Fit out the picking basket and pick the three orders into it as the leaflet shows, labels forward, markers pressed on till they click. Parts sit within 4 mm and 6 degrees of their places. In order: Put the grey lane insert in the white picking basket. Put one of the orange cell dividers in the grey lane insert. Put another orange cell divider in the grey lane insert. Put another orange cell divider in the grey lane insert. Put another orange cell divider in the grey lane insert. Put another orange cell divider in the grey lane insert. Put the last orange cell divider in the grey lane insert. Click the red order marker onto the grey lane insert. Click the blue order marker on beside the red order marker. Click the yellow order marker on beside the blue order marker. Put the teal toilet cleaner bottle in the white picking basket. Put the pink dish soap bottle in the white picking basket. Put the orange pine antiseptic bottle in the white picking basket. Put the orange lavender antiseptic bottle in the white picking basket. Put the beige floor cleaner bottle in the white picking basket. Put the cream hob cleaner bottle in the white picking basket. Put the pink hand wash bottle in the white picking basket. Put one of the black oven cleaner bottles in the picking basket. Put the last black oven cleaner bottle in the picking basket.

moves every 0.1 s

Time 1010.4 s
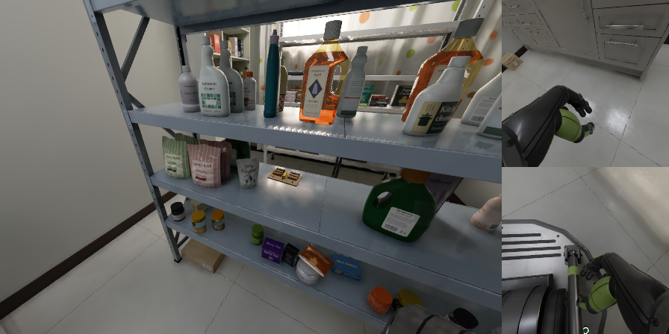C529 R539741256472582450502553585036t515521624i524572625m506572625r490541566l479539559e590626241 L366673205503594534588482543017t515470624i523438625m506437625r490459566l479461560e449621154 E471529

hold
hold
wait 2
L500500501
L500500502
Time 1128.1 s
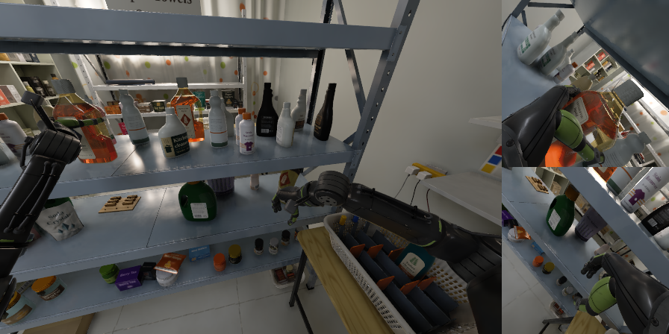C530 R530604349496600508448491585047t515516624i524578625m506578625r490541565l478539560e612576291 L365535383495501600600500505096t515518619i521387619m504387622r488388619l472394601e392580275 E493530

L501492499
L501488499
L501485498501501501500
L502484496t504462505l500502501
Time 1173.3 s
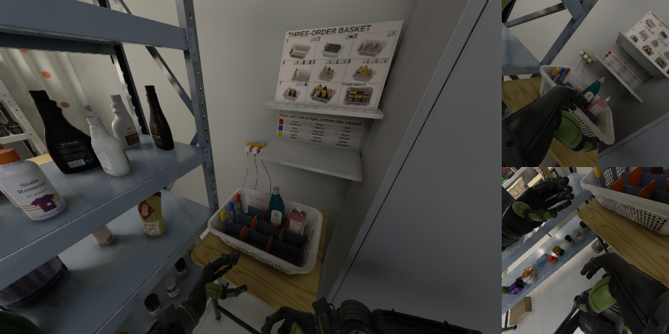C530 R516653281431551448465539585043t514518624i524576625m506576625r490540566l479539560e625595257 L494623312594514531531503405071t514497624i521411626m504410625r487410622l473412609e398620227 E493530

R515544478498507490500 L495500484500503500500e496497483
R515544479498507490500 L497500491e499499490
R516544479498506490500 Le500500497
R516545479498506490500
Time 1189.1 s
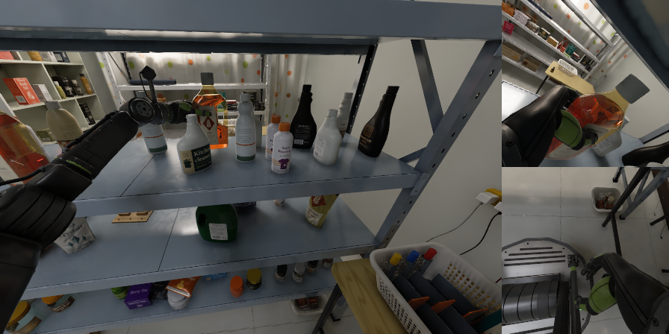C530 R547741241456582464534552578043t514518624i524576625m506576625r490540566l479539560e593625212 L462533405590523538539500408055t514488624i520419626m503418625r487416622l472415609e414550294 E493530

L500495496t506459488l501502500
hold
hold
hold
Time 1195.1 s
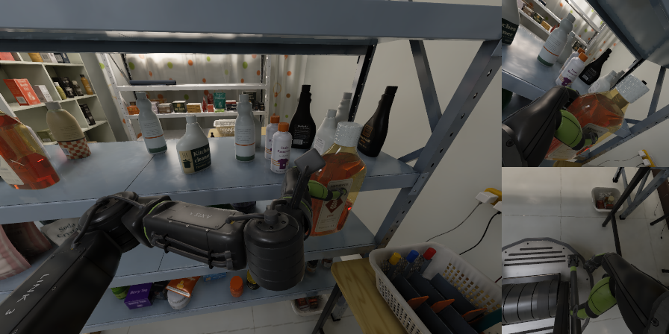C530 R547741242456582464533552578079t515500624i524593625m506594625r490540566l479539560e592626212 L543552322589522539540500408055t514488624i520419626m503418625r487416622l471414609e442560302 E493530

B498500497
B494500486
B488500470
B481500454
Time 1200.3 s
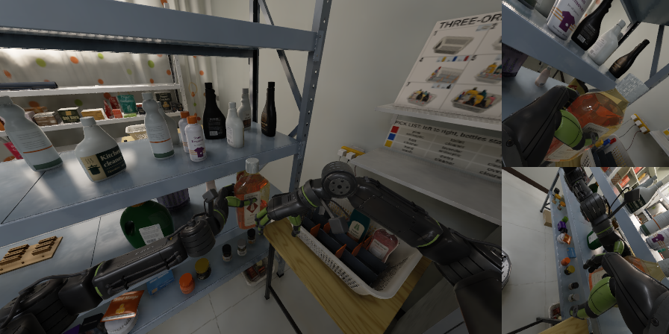C530 R521596329495599513400494507079t515500624i524593625m506594625r490540566l479539560e609581291 L500590359583521551552501415055t515488624i520419626m503418625r486417622l471416609e407596280 E493530

R488453519510485501500
R489453519510485501500
R489453519510485501500 Ll501503500
R489453519510485501500
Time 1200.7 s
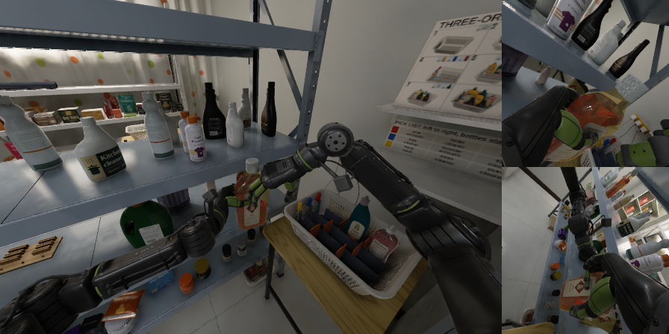C530 R516575339489596526402493482079t515500624i524593625m506594625r490540566l479539560e599573302 L500590359583521551552501415055t515488624i520419626m503418625r486417622l471416608e407596279 E493530

R489453519510484501500
R489453519510484501500 Lt504459489l500504501
R489453518510485501500
R490455518510485501500
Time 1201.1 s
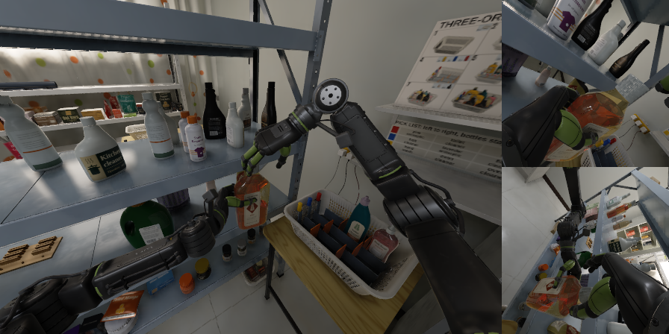C530 R511555348479591536409496458079t515500624i524593625m506594625r490540566l479539560e587562309 L500590359583521551552501415055t515488624i520419626m503418625r486417622l471416609e407596279 E493530

R490456518510486501500
R491464514508489501500
R494472510506491501500
R497485504504495500500
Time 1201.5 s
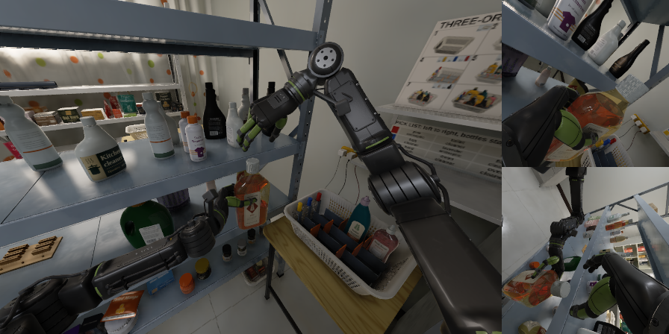C530 R508540355471587541417500444079t515500624i524593625m506594625r490540566l479539560e576549312 L500590358583521551552501415055t514488624i520419626m503418625r486417622l471416609e407596279 E493530

R499495500502499500500
hold
R501499498
hold
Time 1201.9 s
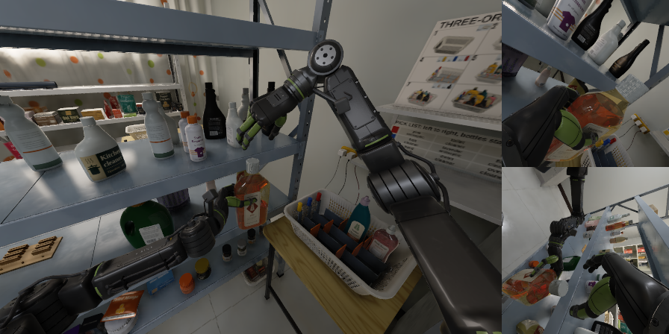C530 R508540355472586542417500444079t515500624i524593625m506594625r490540566l479539560e575549312 L500590358583521551552501415055t514488624i520419626m503418625r486417622l471416609e407596279 E493530

hold
L499497499
R500498496 Li501521497m502512498r501505499l501502500
L500497499
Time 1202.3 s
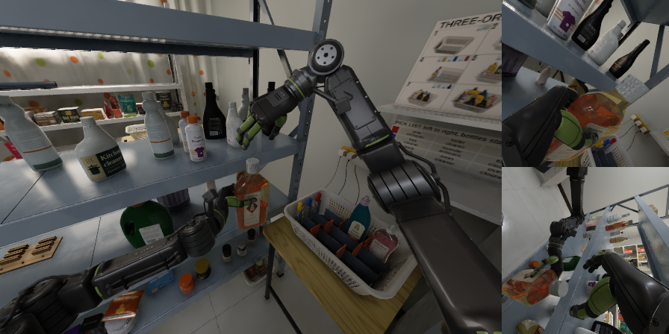C530 R508540354472586542417500444079t515500624i524593625m506594625r490540566l479539560e575549312 L500591359583521551552501415055t514488624i520419626m503418625r487417622l472416609e407596279 E493530

hold
hold
hold
R498510501t500506500i500494500m500495500e502506500 L500497499501500499500
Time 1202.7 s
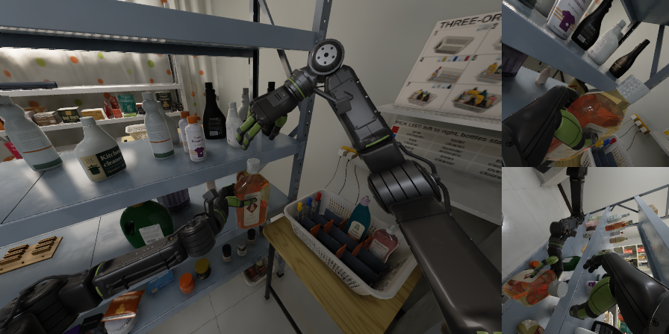C530 R508540355471586542417500444078t515500624i524593625m506594625r490540566l479539560e575549312 L500591359583521551552501415055t514488624i521419626m504418625r487417622l472415608e407596279 E493530

R497521504e505511500 L501497499501500498500
R497528507500499500500t500506500i500494500m500495500e502517501 L501498499501500498500
R497530508i500498500m500499500 L501497499501500498500e504508498
R497528506t500509500i500495500m500495500r500501498l500501499
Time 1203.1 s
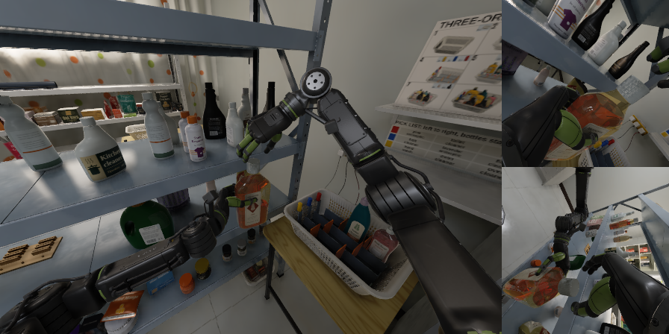C530 R506553358471586542418500443066t515507624i524587625m506588625r490540566l479539560e577555312 L501591359584519552552501415055t514488624i521419626m504418625r487417622l472415608e408598279 E493530

R497525504t500504500i500497500m500498500r500500499 Ll499504501
R497521503t500499500i500501500r500500501l500501500 L500496497
R497517502i500502500r500500501l500500501
R498509500
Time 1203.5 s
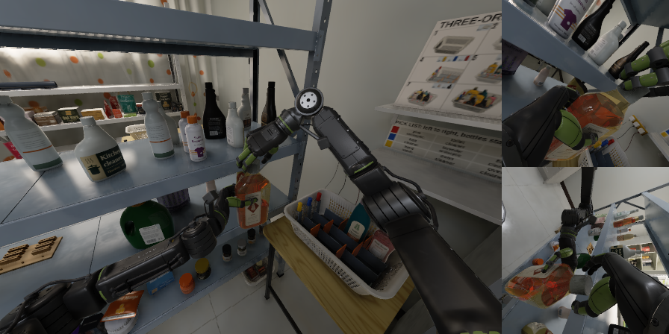C530 R505562360471586542418500443063t515508624i524586625m506586625r490540566l479540560e577562312 L501591359584518552552501415055t514488624i521419626m504418625r487417622l472415609e408599278 E493530

hold
hold
hold
Rt500512500i500487500m500488500
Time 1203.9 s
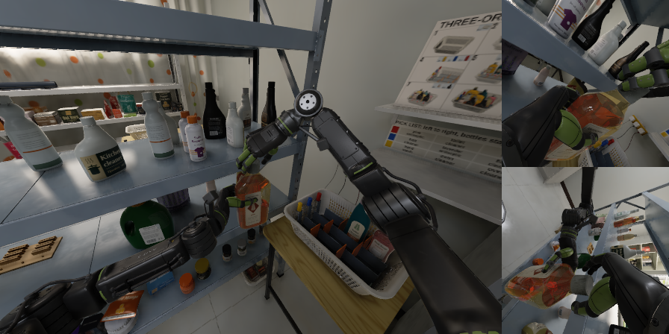C530 R505563360471586542418500443063t515508624i524586625m506586625r490540566l479539560e578562312 L501591359584518552552501415055t514488624i521419626m504418625r487417622l472415609e409599278 E493530

hold
Rt500512500i500488500m500488500
Rt500510500i500488500m500488500 Lt506458488l500503500
Rt500509500i500495500m500493500
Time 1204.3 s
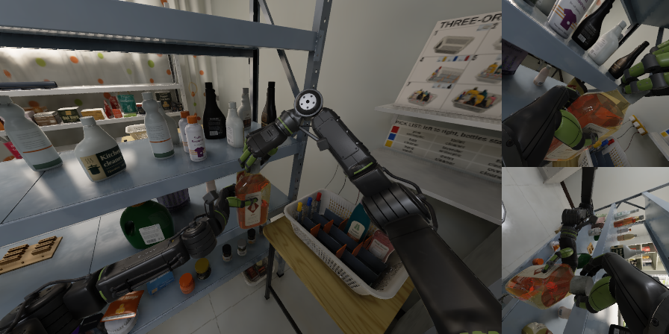C530 R505563360471586542418500443035t515521625i524571626m506570626r490540566l479539560e577562312 L501591359584519551552501415055t514488624i521419626m504418625r487417621l472416609e409599278 E493530

Rt500498500i500501500m500498500
Rt501510497i499495498m500497498r500500499l500500499
Rt502521494i498488497m500491496r500500497l500500497
Rt502522494m500490496l501500497
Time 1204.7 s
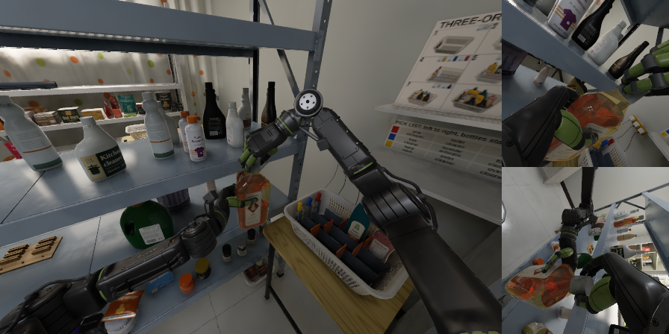C530 R505563360471586542418500443033t515522624i524570625m506570625r490540564l479539558e577562312 L501591359584519551552501415055t514488624i521419626m504418625r487417621l472415608e409599278 E493530

Rt501519496r500500497
Rt501520495i498488498m499489497r500500497l501501498
Rt502521495l500500498
Rt502522494i499487497r500500497l500500498
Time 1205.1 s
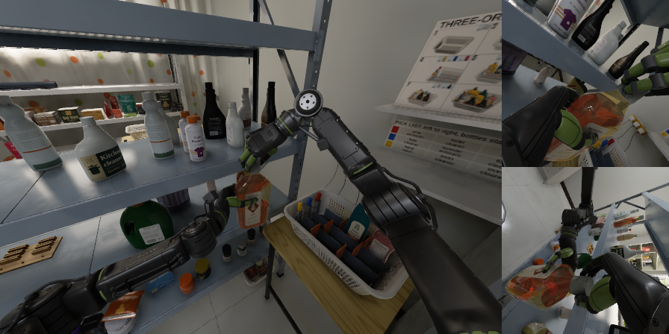C530 R505563360471586542418500443033t515522624i524570626m506569625r490540561l479540555e577562312 L501591359584519551552501415055t514488624i521419626m504418625r487417621l472415608e409599278 E493530

Rt502523494m500489496r500500497l500500498
Rl500501498
Rt502524494r500501497l500501498
Rt502525493m500488496l500501498
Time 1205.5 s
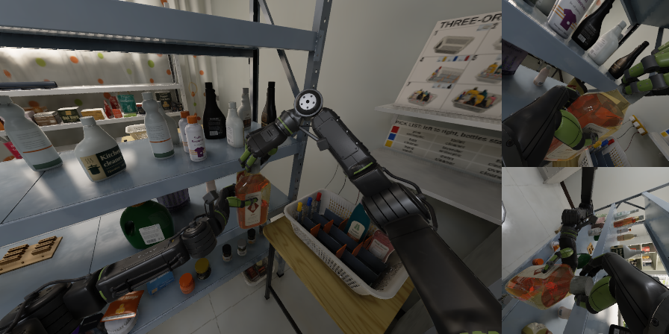C530 R505563360471586542418500443033t515522624i525570626m506569625r490541558l479541553e577562312 L501591359584519552552501415055t514488624i521419626m504418625r487417621l472415608e409599278 E493530

Ri498486496 L500498498t503478497i500510499m500506499r500502500l500502500
Rt502526492m500488495r499501499l500501499 Lt501500500i500501500m500501500r500501500l501500500
Ri497486496m500487495l500501499 Lt500502500i500498500m500498500r500498500l500498500
Rt502527492r500501499 Lt500503500i500496500m500496500r500495500l500495500
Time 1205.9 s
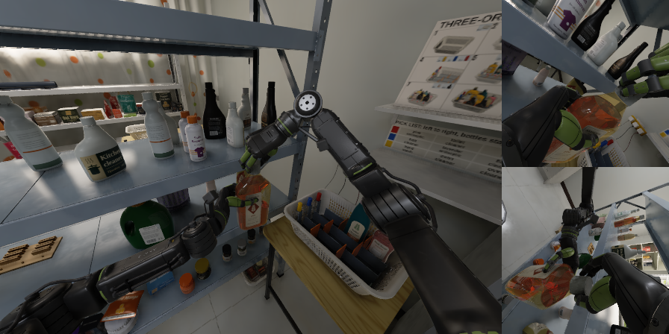C530 R505564360472587541418500443032t516522624i524570625m507569625r490542556l478542551e577562312 L501590359584518552552501415059t514491624i520417626m503416625r487416622l472414608e409599278 E493530

Rt502528491i497485496r500502499 Lt501511499i500489500m500489500r500489500l500493500
R499494498501500501500t502529491m499486495 Lt501519499i500481499m501480500r500482500l500489497
Lt501513499i501486499m501487500r501489500l501493498
R500494497i498484495m499486494 Lt501505500i501494499m501495500l500494497
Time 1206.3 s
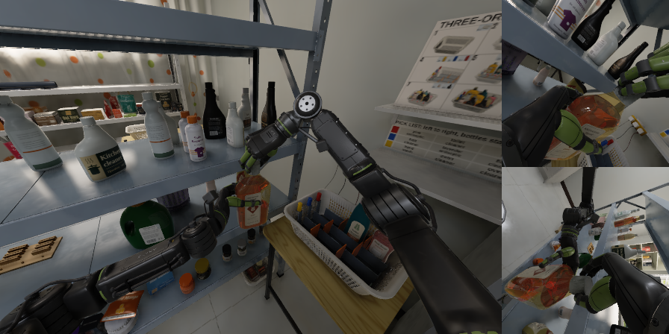C530 R505564361471586542418500443032t517523624i524570626m506569626r490543556l478542551e577563312 L501590359584518552552501415092t515507624i521400625m504399625r487400622l473404607e409599278 E493530

hold
Li500501500
L496499497t500499500l500499500
L491497493
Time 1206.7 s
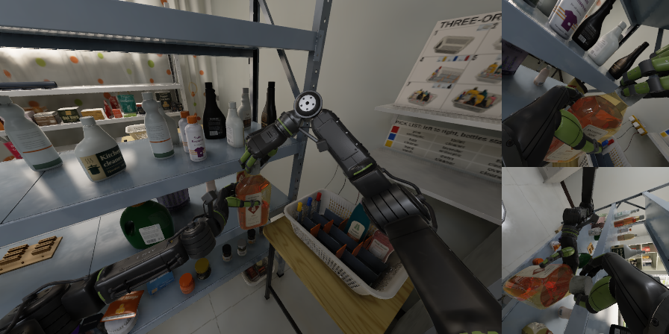C530 R505563361471586542418500443032t517522624i525570625m506569626r490543556l478542551e577563312 L500590358584518552552501415090t515506624i521401625m504401625r488400622l472400605e408599278 E493530

R501496498500501500500 L485495490
R503496499500502500500t500529490 L481495488
R507496500500504500500 L480495486e481493488
R511497502500506501500 L479494485
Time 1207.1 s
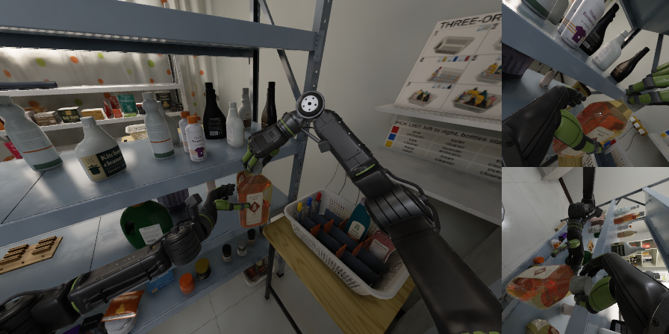C530 R507564361473586543415500447032t516523624i525570626m506569626r490543556l478542551e579563312 L492589353584518552552501415090t515506624i521401625m504401625r488400622l473401605e401597273 E493530

R516498504501508501500 L479494485
R521498506501511500500 L480495485
R526498508500513500500 L486497484501500501500
R529499509500515500500 L494502482502501502500
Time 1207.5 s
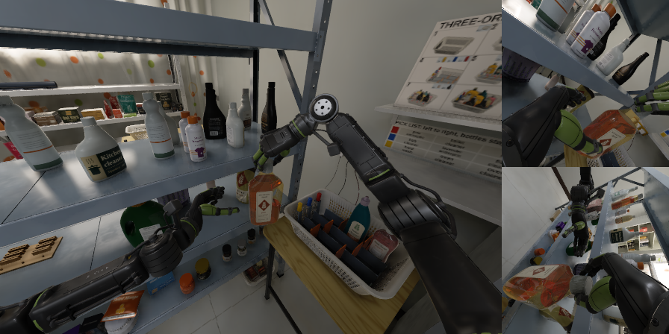C530 R517565366481586547407500462032t516523624i525570626m506569626r490543556l478542551e586565310 L484588347584519552552502415090t515506624i521401625m504401625r488400622l473401605e393595266 E493530

R533499511500517500500 L501506484502501502500e496502493
R536499513500519501500 L506506488502501502500
R537499513500519501500t500528491e522497489 L506504492
R538500513501519500500e521496489 L504501496
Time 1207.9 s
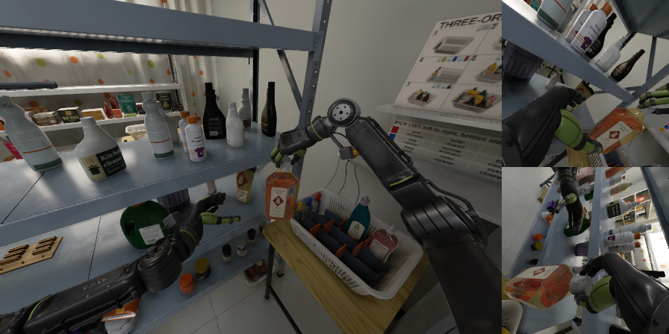C530 R534567373495586550400499490032t516523624i525570625m506569626r490543556l478542551e595565305 L486590343584520551551505414090t515506624i521401625m504401625r488400622l473401605e392597264 E493530

R540499514501519500500e517499490
R540500514500518500500
R540499514500519500500
R541499515501519500500
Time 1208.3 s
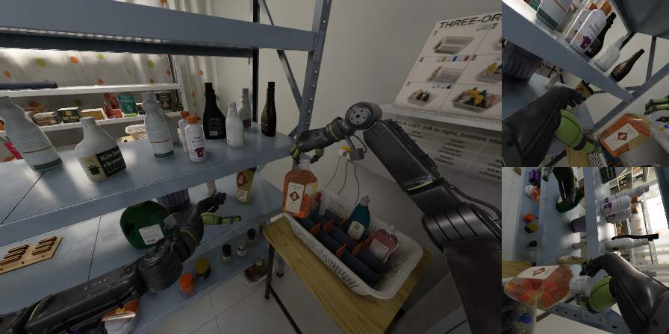C530 R552568380509586549402499519032t516523624i525570625m506569626r490543556l478542551e602565300 L486590343584520551551505414090t515506624i521401625m504401625r488400622l473401605e392597264 E493530

R542498515501519500500
R543498515500519499500
R543499515501518499500
R543501516501518500500
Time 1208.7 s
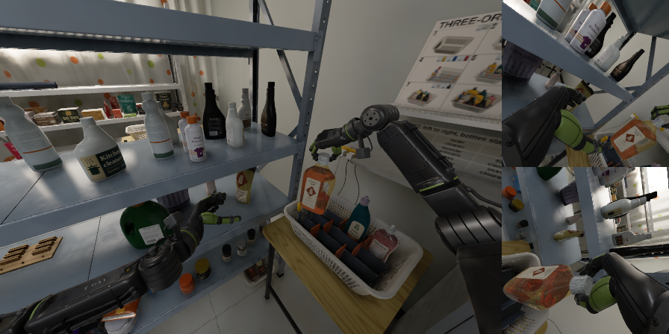C530 R573570388523586545411500546032t515523624i525570625m506569626r490543556l478542551e606565298 L486590343584520551551505414090t515506624i521401625m504401625r488400622l473401605e392597264 E493530

R541503516501517500500
R539505516501515500500
R537507515500513499500 L498499498
R533509514500511499500
